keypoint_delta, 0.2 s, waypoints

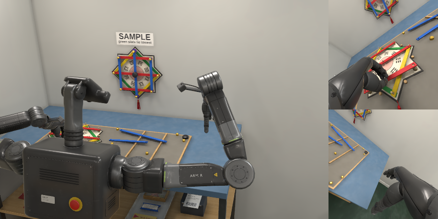R 156 576 1205, 0 100 0, 28 0 96, 96, tips 15 -12 123, 21 106 124, 4 106 125, -13 107 122, -28 104 102. L -519 798 1525, 10 99 11, -23 13 -97, 0, tips 15 -40 123, 23 -52 124, 6 -56 125, -10 -43 56, -22 -42 51. Base. Camera 853, -1 39 92, 100 3 0

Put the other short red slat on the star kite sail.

R500500500 L500508500500500500500500500t500496499i500500500m500504498r500500500l500500500 B500500500
